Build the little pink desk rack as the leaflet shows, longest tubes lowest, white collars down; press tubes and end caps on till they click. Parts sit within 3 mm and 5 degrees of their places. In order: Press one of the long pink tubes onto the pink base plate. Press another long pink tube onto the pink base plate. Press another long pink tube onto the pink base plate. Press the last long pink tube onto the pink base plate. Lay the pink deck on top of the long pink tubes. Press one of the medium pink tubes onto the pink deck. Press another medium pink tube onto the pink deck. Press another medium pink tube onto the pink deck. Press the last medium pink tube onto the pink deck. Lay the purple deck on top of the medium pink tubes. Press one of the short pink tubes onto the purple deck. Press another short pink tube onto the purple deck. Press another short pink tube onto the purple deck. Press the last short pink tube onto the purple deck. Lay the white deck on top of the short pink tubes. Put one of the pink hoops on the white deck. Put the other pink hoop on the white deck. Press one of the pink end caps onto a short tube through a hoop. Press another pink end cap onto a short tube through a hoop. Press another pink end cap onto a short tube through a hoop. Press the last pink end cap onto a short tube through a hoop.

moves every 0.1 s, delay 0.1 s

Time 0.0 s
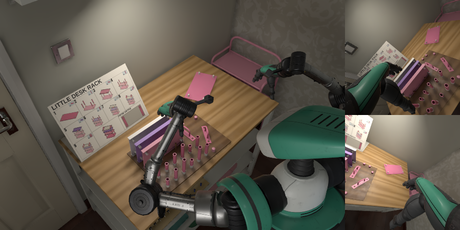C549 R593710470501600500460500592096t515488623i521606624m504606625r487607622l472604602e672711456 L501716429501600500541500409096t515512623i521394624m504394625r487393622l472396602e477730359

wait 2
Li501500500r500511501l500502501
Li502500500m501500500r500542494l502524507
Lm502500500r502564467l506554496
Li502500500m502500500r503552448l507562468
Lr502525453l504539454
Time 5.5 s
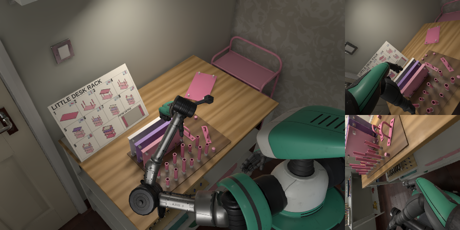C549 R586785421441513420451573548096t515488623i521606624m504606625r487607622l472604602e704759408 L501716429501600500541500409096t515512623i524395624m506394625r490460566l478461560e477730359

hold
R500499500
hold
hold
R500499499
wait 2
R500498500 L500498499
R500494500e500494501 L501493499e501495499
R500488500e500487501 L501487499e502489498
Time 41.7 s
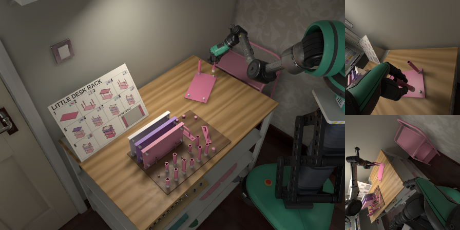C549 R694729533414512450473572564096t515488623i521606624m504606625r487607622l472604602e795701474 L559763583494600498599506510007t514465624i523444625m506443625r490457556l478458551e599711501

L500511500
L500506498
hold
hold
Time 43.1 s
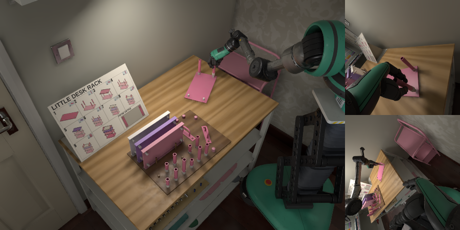C549 R694729533414512450473572564096t515488623i521606624m504606625r487607622l472604602e795701474 L559770583494600499599506510007t514465624i523444625m506443625r490457556l478458551e600711502

hold
hold
L500500500
hold
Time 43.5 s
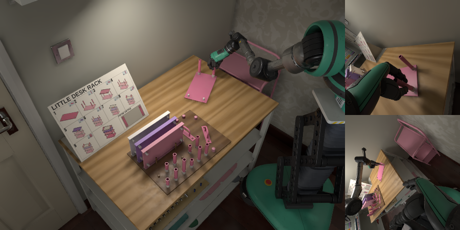C549 R694729533414512450473572564096t515488623i521606624m504606625r487607622l472604602e795701474 L559772583494600499599506510007t515466625i523444625m507443625r490457556l478458551e600711502

L500501500t501483494i499507497m499510495
L500505500t502474489i498511495m499514492
L500509500t503473488i498512494
L500512500i497511495m498515492
L501514499t503473489
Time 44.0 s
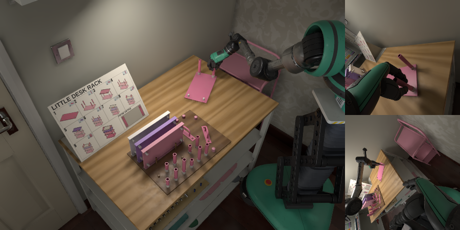C549 R694729533414512450473572564096t515488623i521606624m504606625r487607622l472604602e795701474 L559773583494600499599506510006t515465624i525446625m508442625r490457556l478458551e601711503

L501513499
L500510499
L499501499
L499494499
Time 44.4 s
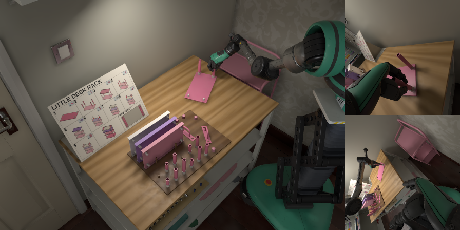C549 R695729533414512450473572564096t515488623i521606624m504606625r487607622l472604602e795701474 L559774583493600500599507510004t513464624i523446624m503443624r490457556l478458551e601711503

L499493499
L499494499
hold
hold
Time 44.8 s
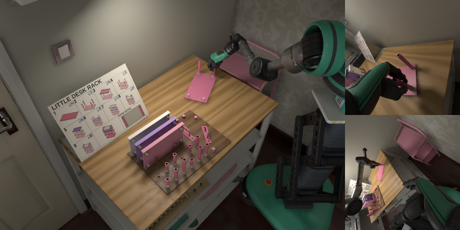C549 R694729534414512450473573563096t515488623i521606624m504606625r487607622l472604602e795701474 L559773583494600499599506510005t514464624i523445625m503443625r490457556l478458551e601712502

hold
L499496500
Lt504475489i498512495m502515491
L499498500
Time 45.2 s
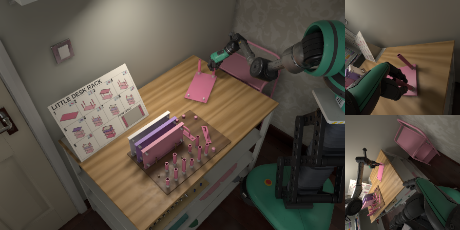C549 R694729533414512450473572564096t515488623i521606624m504606625r487607622l472604602e795701474 L559773583494600499599506510005t514464624i523445625m504443625r490457556l478458551e601711502

L500499499t502480493i498509497m500512494
L501499500t499492498i498503499m496506498
Lt498499500i499500500m495501500
Lt499501500i499499500m498499500
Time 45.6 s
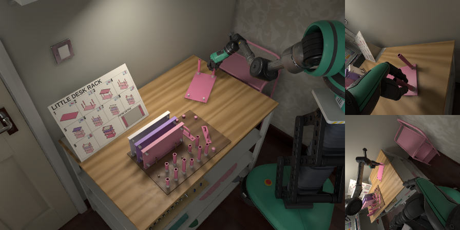C549 R694729533414513450473572564096t515488623i521606624m504606625r487607622l472604602e795701474 L559774583494600499599506510007t515465625i524445625m505442625r490457556l478458551e601711502

Lt499501499i499498499m499498499
Lt499501499i499498499m499498499
Lt500505500i500494500m500495500r500501501l500501501
Lt501507500i500491500m501494501r500503503
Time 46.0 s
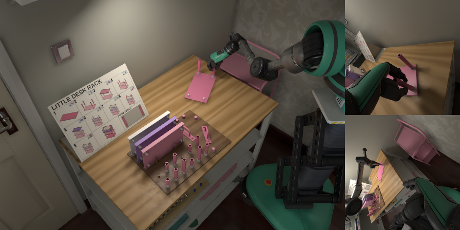C549 R694729533414513450473572564096t515488623i521606624m504606625r487607622l472604602e795701474 L559773583494600499599506510012t514467624i524441625m503440624r490457556l478458551e601711502

Lt501505500i500491500m502495500r500502506l500502505
Li500496500m502497500l500501504
L500497500t500502500i500498500m502497500l501502504
L500482500t500502500i500498500m501497500r500500502l501501504e493500496
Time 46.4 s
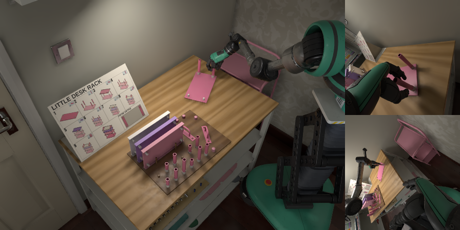C549 R694729533414512450473572564096t515488623i521606624m504606625r487607622l472604602e795701474 L559773583494600499599506510024t515473624i524433625m505434625r490460561l478460555e601711502

L500466499r500500502e489500493
L499460494502498500500m500498500r500500502
L497464486504495499500r500500502
L492474469507491499500r500500502l500500501
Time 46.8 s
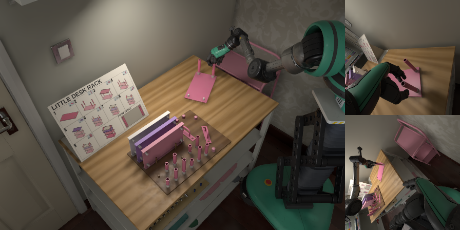C549 R694729533414512450473572564096t515488623i521606624m504606625r487607622l472604602e795701474 L559761582494600501599506512028t515475624i524431625m506431625r490460564l479461559e596713497

L489483454509488499500r500500502
L487490444508488500500
L486492442507489500500
L486494442505490500500e492507447
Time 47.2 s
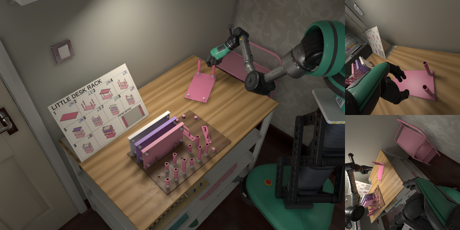C549 R694729533414512450473572564096t515488623i521606624m504606625r487607622l472604602e795701474 L555754564494599512596503527029t515475624i524431625m506431625r490460566l478461560e592719477

L486495443504491501500e494504449
L486495443502491501500e498502450
L487497442502491500500e502501452
L487497442501491500500
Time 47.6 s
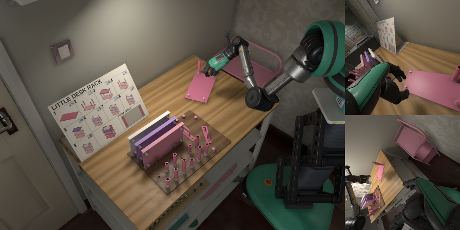C549 R694729533414512450473572564096t515488623i521606624m504606625r487607622l472604602e795701474 L549752541491598517592502539029t515475624i524431625m506431625r490460566l478461560e591720456

L486498442501491501500
L486498443500490501500
L487498443500490501500e513494459
L488498444500490500500e514492461
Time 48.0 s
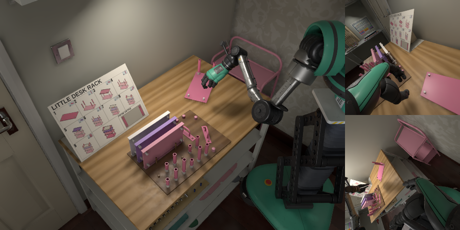C549 R694729533414512450473572564096t515488623i521606624m504606625r487607622l472604602e795701474 L544751518488598518586501550029t515475624i524431625m506431625r490460566l478461560e596719438

L487499444499491500500e516491463
L487499444499490500500e518491467
L488500444498490500500e519490469
L488500444498489500500e519490473
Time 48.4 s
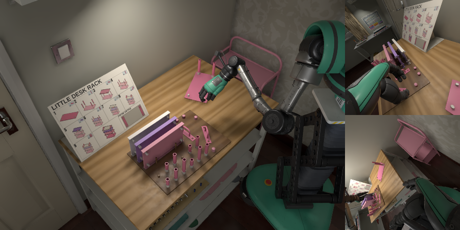C549 R694729533414512450473572564096t515488623i521606624m504606625r487607622l472604602e795701474 L539751495486598516579501561029t515475624i524431625m506431625r490460566l478461560e603715424

L489500444498488499500e512485472
L489501445498488499500e507481472
L489501445497487498500e508483477
L489502444496486498500e511489484
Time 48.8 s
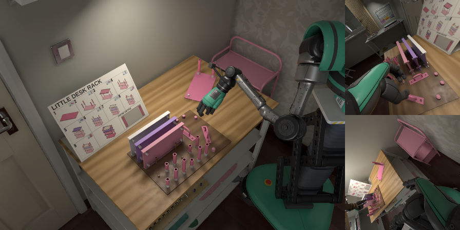C549 R694729533414512450473572564096t515488623i521606624m504606625r487607622l472604602e795701474 L534751472485598511568502573029t515475624i524431625m506431625r490460566l478461560e608708413

L490503445496485497500e511493489
L491504447496483496500e506497494
L491504451495482496500e501499498
L493505459495481495500e495501503
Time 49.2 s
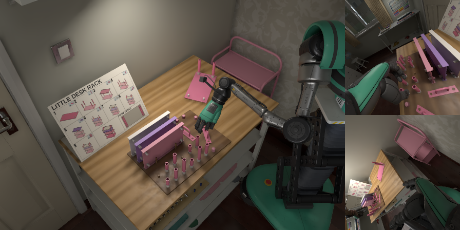C549 R694729533414512450473572564096t515488623i521606624m504606625r487607622l472604602e795701474 L531752449489599504550502587029t515475624i524431625m506431625r490460566l478461560e611707410

L495504469495482495500
L496505480496482495500
L497508488496484495500
L499509495497490497500
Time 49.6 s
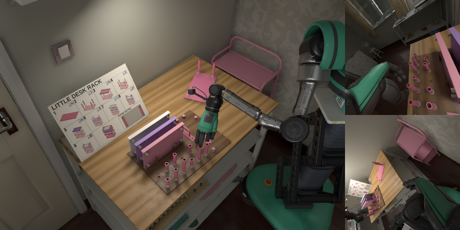C549 R694729533414513450473572564096t515488623i521606624m504606625r487607622l472604602e795701474 L529755437496600496527505596029t515475624i524431625m506431625r490460566l478461560e607709414

L500509499
L500506500
L500503500
L500501500
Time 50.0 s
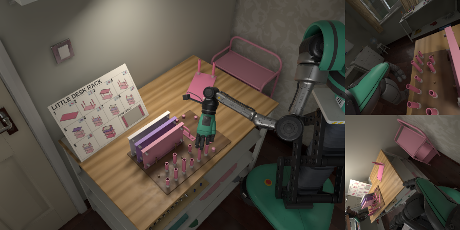C549 R694729533414512450473572564096t515488623i521606624m504606625r487607622l472604602e795701474 L529758436499600494521507598029t515475624i524431625m506431625r490460566l478461560e606709415

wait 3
L500500500
hold
hold
L500509499t500498500i500503500m500503500
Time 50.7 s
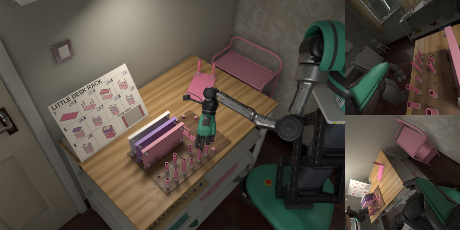C549 R694729533414513450473572564096t515488623i521606624m504606625r487607622l472604602e795701474 L529758436498600494521507597029t515475624i524431625m506431625r490460566l478461560e606710415

L500518498t501496499i500501500m500502499
L501525498t500499500m500501500
L501526499t500499500e501503503
L500527500t500495499i499502500m500502500r500500499l500499499
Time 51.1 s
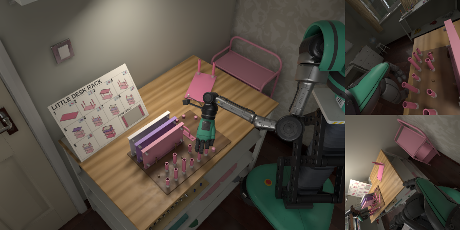C549 R694729533414513450473572564096t515488623i521606624m504606625r487607622l472604602e795701474 L529767435499600494521507598025t515473624i524432625m506433625r490460566l478461560e607711417

L500524500t500501500i500500501m500499500r500500501l500499500
L500516500t500497500i500501500m500502500r500500499l501500500
Lt500502501r500500501
Lt500498500i500502500m500501500r500500499
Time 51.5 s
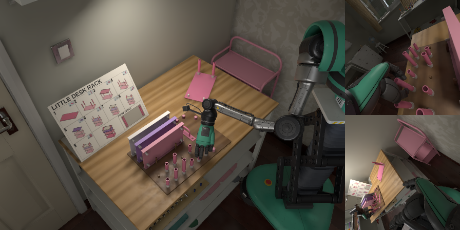C549 R694729533414513450473572564096t515488623i521606624m504606625r487607622l472604602e795701474 L529774435499600493521507597022t515471624i524433625m506434625r490460566l479461559e607712418

Lt501493498i500504499m500503499r500500497l500500498
Lt500497500i500504500m500504500r499500500l500500501
Lt500498501i500504501r500500501l500500501
Li500502501m500503501
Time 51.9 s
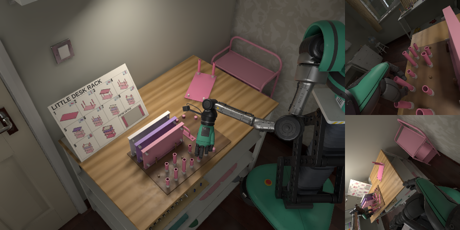C549 R694729533414513450473572564096t515488623i521606624m504606625r487607622l472604602e795701474 L529774435498600494521507597015t515467624i524437625m506438625r490460565l479461560e607712418

Lt500498500i500504500m500504500
Lt500496500i500507499m500504500
Lt500495500i500506500m500505500
Lt500501500i500501500m500504500
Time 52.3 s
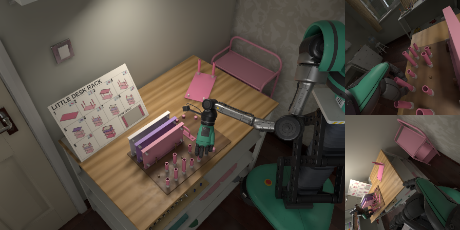C549 R694729533414513450473572564096t515488623i521606624m504606625r487607622l472604602e795701474 L529774435498600494521507597010t515467625i524442626m506442625r490460566l479461560e607712418

Lt500498499i499502499m500500499
Lt501492497i499504498m500502498r500500499l500500499
Lt501486496i499506498m500503498r500500497l500500497
Lt501488497l501500497
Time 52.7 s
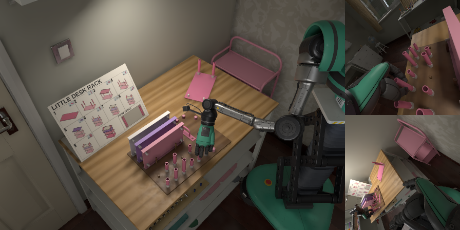C549 R694729533414513450473572564096t515488623i521606624m504606625r487607622l472604602e795701474 L529774435498600494521507597009t515466624i524442625m506442625r490460565l479461559e607712418

L500496501501500500500r500500497
L500479501502503501500m500505498r500500497l501499497
L500460502503506502500
L499449509505511504500t502490497r500500497e506486481
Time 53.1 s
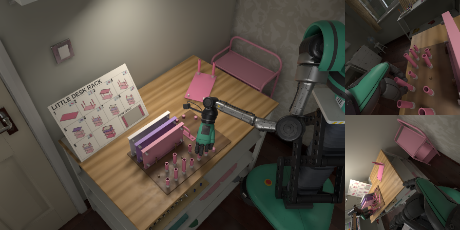C549 R694729533414513450473572564096t515488623i521606624m504606625r487607622l472604602e795701474 L529766436497600496525505597008t514465624i524442626m506442625r490460561l479460555e609711415

L496450519507515505500t502489497i498507498r500500497l500500498e504486483
L494460533507517505500t502487496m499505498l500500498e498492492
L492471545507516505500t502486495i498508497m499506497r500499497l500500498e491498502
L491484553506514504500t502489496m500505498l500499498e484504510
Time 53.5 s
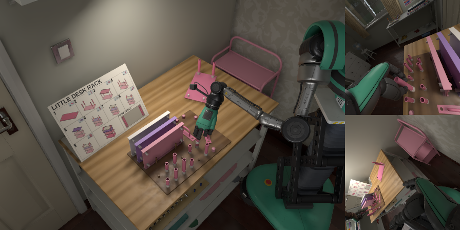C549 R694729533414512450473572564096t515488623i521606624m504606625r487607622l472604602e795701474 L526749448490599507545498589007t515464624i524442626m506443625r491460558l479460553e608707412

L491493556505513503500t502491497i499507497m500504498e480506516
L492499558504511502500i499506498m500503499r499499499e477508521
L494502558503509501500l500499499e475508525
L495506558502508501500r499499499e474508529
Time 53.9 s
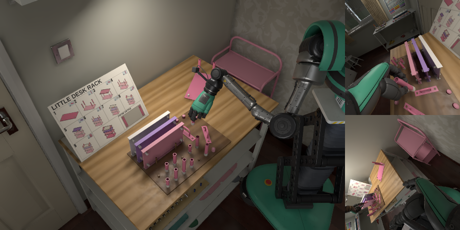C549 R694729533414513450473572564096t515488623i521606624m504606625r487607622l472604602e795701474 L523748472488598514559495581008t515465624i524442625m506443625r490459557l478459551e599710420

L496508558502507500500e475507532
L496508559501506500500t502489497i498507498m500505498r500498499e475506535
L497509559500506500500t502487496i498508497e476505539
L497510558499506500500e477503542
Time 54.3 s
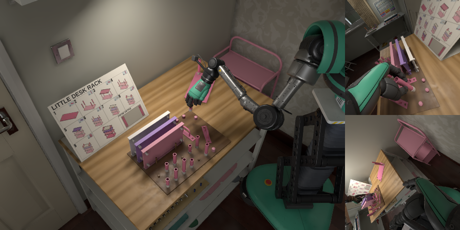C549 R694729533414513450473572564096t515488623i521606624m504606625r487607622l472604602e795701474 L521751496489598516566495575007t515465624i524442626m506443625r490457556l478458551e588712435

L498510558499505499500e479501545
L499510559498505498500t503487496
L500511560496504498500
L501511560494504499500
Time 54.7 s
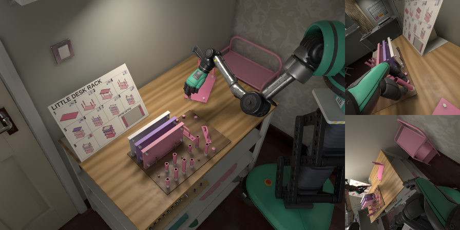C549 R694729533414513450473572564096t515488623i521606624m504606625r487607622l472604602e795701474 L521756520492599512571497571007t515465624i524442625m506443625r490457556l478458551e580712455

L501511558493504499500
L501513551490504498500
L501515540488503498500
L501515523492502499500
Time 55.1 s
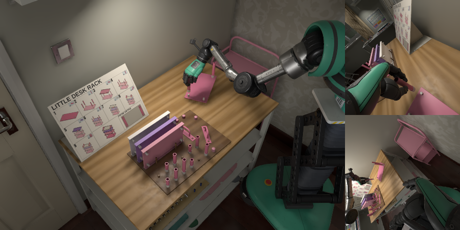C549 R694729533414513450473572564096t515488623i521606624m504606625r487607622l472604602e795701474 L520761540495600498574505567007t515464624i524442625m506443625r490457556l478458551e579708480

L502514509
L502510500
L501505499t501491497i499507498m500503499
L500502499
